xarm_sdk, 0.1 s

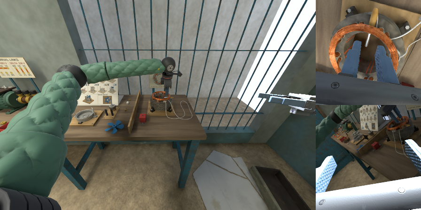R 602 -255 303, 20 98 -7, 93 -21 -29, 110. L 832 189 156, 25 5 -97, -92 -31 -25, 24. Camera 135 36 492, 80 26 -54, 31 -95 1
right.set_servo_cartesian([601.7, -254.6, 303.0, -103.8, -72.7, 1.7])
right.set_gripper_position(850)
left.set_servo_cartesian([831.6, 189.0, 156.0, -165.5, -2.1, -71.6])
left.set_gripper_position(185)

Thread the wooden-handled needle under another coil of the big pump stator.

right.set_servo_cartesian([602.5, -254.2, 302.7, -103.7, -72.7, 1.6])
left.set_servo_cartesian([843.6, 174.6, 156.5, -172.4, -6.7, -71.8])
